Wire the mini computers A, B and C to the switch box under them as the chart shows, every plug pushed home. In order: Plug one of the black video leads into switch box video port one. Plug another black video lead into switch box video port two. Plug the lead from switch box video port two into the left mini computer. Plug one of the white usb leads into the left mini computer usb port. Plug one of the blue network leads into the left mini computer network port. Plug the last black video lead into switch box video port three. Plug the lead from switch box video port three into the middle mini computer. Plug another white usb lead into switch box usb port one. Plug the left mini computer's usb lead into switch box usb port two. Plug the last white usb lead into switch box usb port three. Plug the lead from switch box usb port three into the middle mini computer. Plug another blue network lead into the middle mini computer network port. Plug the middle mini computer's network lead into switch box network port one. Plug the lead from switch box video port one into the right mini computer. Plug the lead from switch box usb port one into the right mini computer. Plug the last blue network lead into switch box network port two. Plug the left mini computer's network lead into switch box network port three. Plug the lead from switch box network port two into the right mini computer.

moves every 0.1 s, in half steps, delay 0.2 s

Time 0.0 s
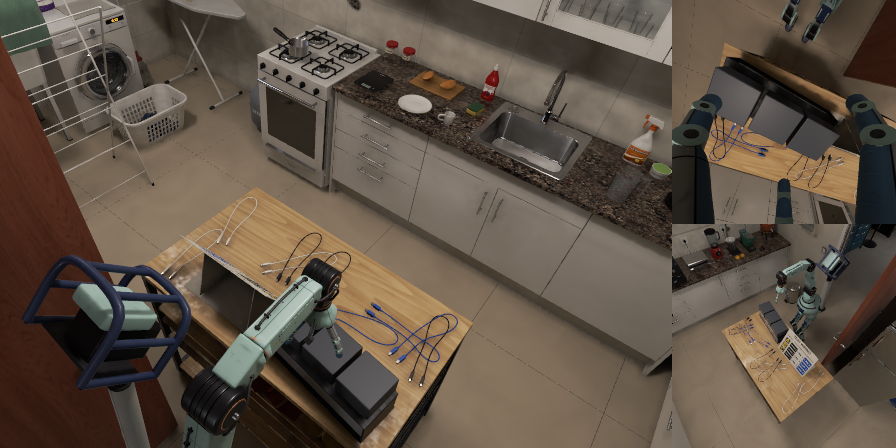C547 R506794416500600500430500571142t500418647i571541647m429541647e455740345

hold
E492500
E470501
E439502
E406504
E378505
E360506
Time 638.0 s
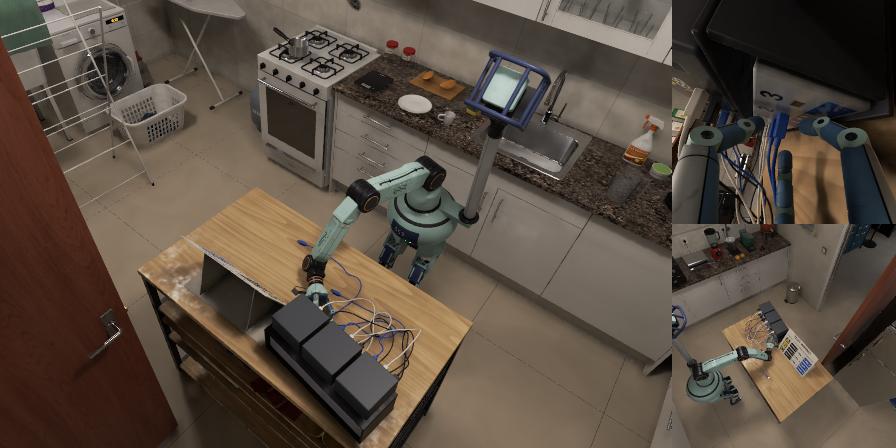C547 R511888484510508401520598510045t500467647i525515647m475515646e548814578

R499492535512496516500i501500500
R497492534520494523500
R497490534523494527500
R498488531523496530500
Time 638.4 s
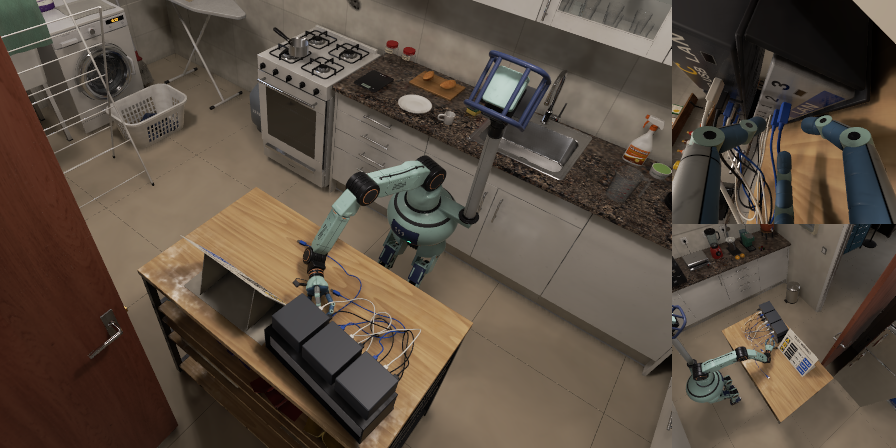C547 R511887492510513401513598515046t500469647i526516647m474515647e547807581

R499488527522496529500
R501488523523494527500
R500486518525494529500
R500486513523494530500
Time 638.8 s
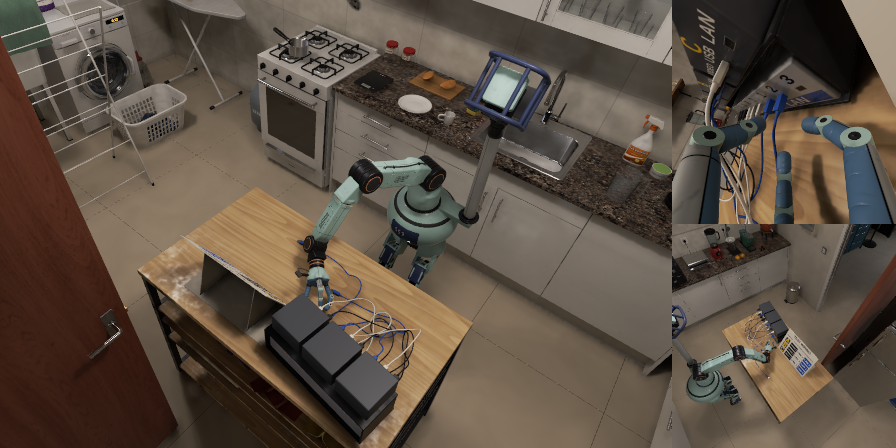C547 R511885499509531405492595531046t500469647i527516647m474515647e549795585

R502486509522496529500
R502486506523496530500
R504484505525496529500
R504484502525494529500
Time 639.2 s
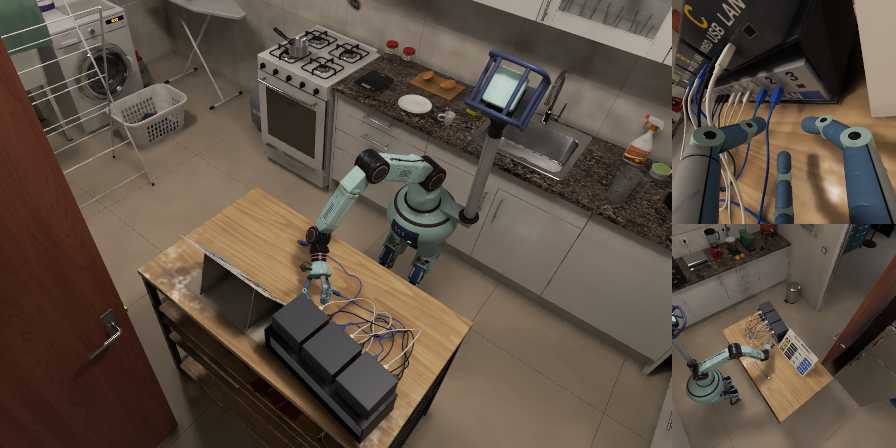C547 R511882503504548413470584545046t500469647i527516647m474515647e554784587

R504484499522494529500
R503484495522496529500
R505484493523496527500
R506484492523496527500
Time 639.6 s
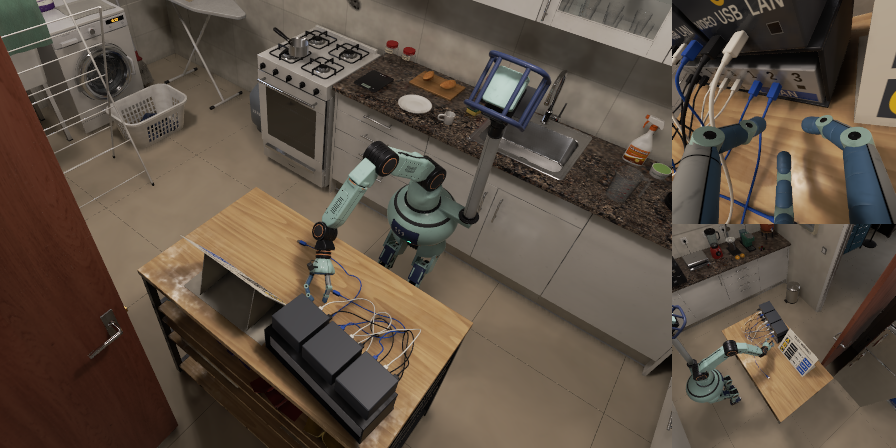C547 R511879504495563422451566557046t500469647i527516647m474515647e562775587

R508484491523496530500
R508486491523496530500
R506486489523496527500
R505486490521496524500
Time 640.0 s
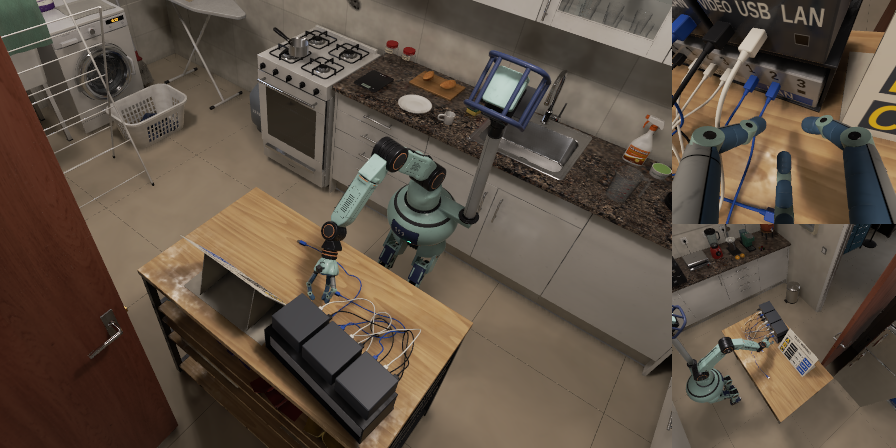C547 R512876502483573433437544564046t500469647i527516647m473515647e569769585

R506488492515498521500
R505492496508498512500
hold
hold
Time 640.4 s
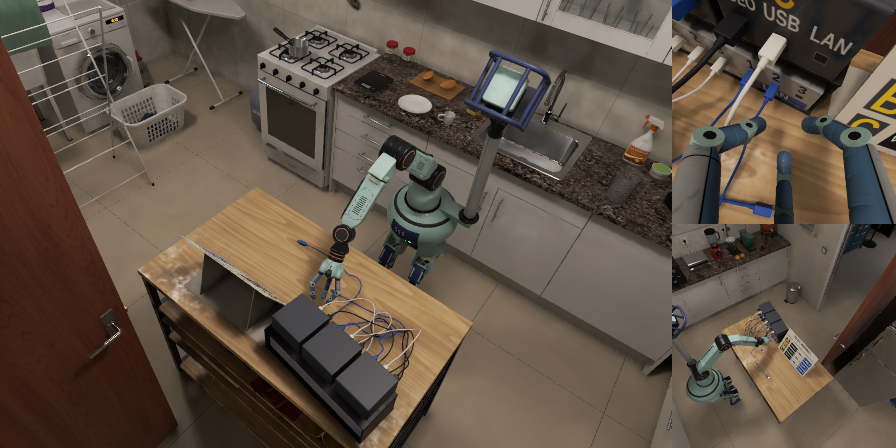C547 R513873501470577444429522567046t500469647i527516647m473515647e575766583

hold
R492500515502508499500
R482498534503518500500
R477498546501526502500
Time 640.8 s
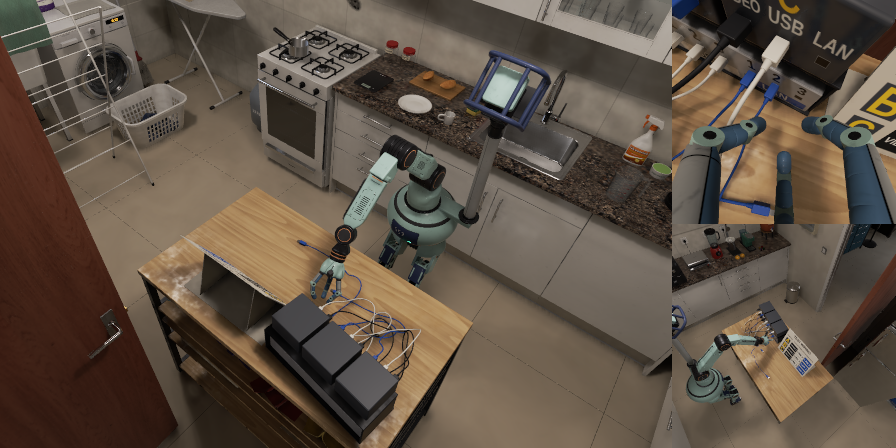C547 R513873501470577444428520567046t500469647i527516647m473515647e575766583

R476502549501532502500
R479504547501536502500
R484506543500538503500
R490506540500538506500
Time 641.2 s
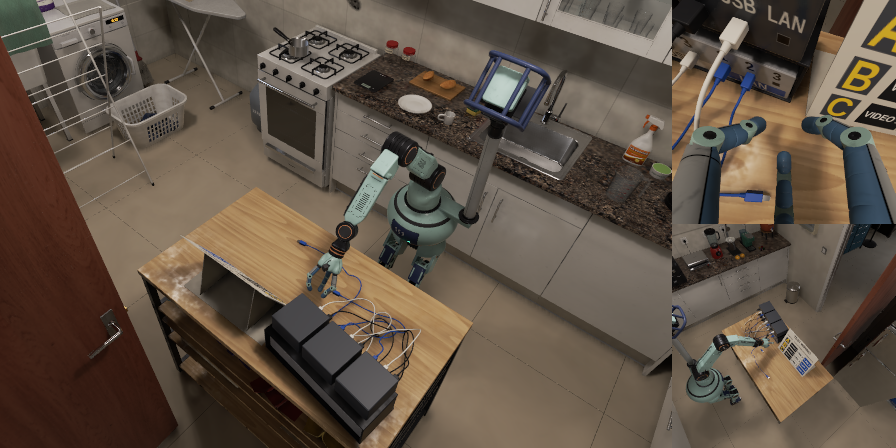C547 R508872510460578451441519579046t500469647i527516647m473515647e576763586

R493506538498536507500
R496506532497536508500
R501508528497536508500
R502508524498536510500
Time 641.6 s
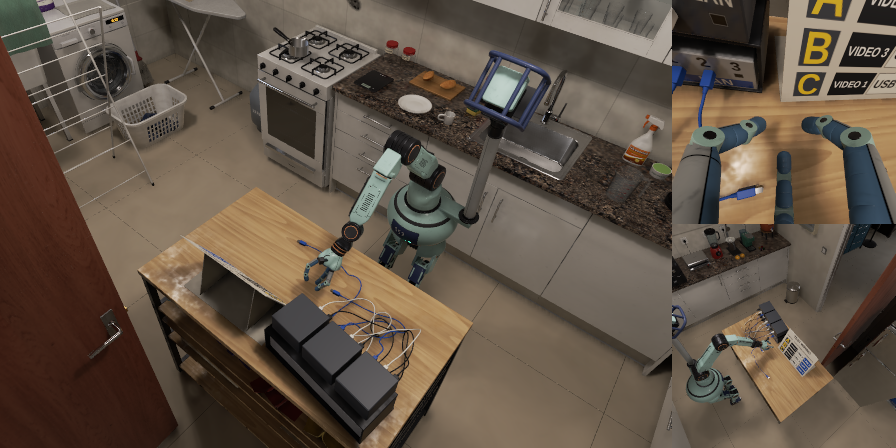C547 R505873518447576462461518590046t500469647i527516647m473515647e578762586

R507508520499536508500
R512508516502534509500
R513508512502534509500
R516508507504536507500
